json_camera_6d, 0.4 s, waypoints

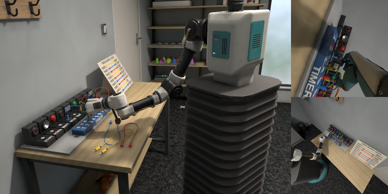R -314 76 1271, -50 14 85, -84 16 -52, 12, tips 17 28 106, 18 66 108, 6 44 74, -10 40 66, -22 39 59. Base. Camera 1307, -3 -94 -34
{"arm": {"position": [-0.314, 0.076, 1.271], "rotation": [0.213, 0.976, -0.037, -0.838, 0.162, -0.522], "gripper": 0.012, "thumb": [0.017, 0.028, 0.106], "index": [0.018, 0.066, 0.108], "middle": [0.006, 0.044, 0.074], "ring": [-0.010, 0.040, 0.066], "little": [-0.022, 0.039, 0.059]}, "base": [0.000, 0.000, 0.000]}

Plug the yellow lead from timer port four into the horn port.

{"arm": {"position": [-0.312, 0.072, 1.267], "rotation": [0.212, 0.977, -0.033, -0.839, 0.165, -0.519], "gripper": 0.012, "thumb": [0.017, 0.028, 0.106], "index": [0.018, 0.066, 0.108], "middle": [0.006, 0.044, 0.074], "ring": [-0.010, 0.041, 0.066], "little": [-0.022, 0.039, 0.059]}, "base": [0.000, 0.000, -0.001]}
